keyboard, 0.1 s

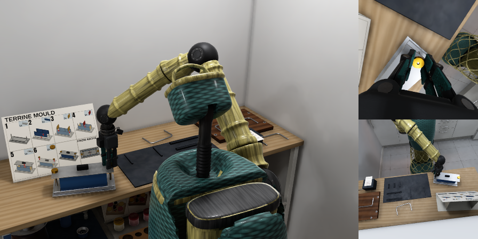R -295 961 1572, -1 100 0, 60 0 -80, 25. Base. Camera 1073, 1 43 90, 100 -1 0

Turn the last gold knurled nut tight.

> r1 e5 x9
